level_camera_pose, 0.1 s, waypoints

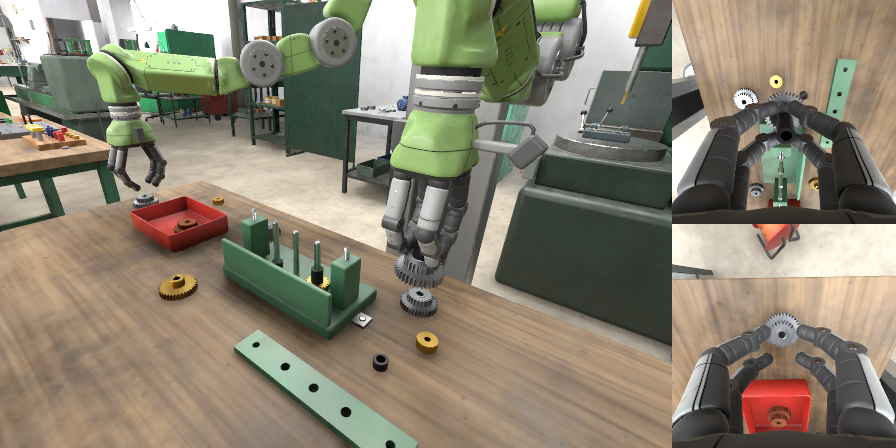R -468 276 776, 1 100 0, 61 -1 79, 28, tips 19 -22 146, 18 22 146, -18 22 147, -18 -22 147. L 102 184 324, 0 100 0, -62 0 -79, 9, tips 20 11 146, 18 -14 146, -18 -5 143, -18 7 144. Base. Camera 1176, 1 44 90, 100 -3 0
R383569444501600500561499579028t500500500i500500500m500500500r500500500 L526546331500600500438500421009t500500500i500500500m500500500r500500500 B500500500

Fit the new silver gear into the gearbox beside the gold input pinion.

R383570444500600500561500579028r500500499 L526545331500600500438500421001t499492496i500516493m500506497r500492496 B501500500
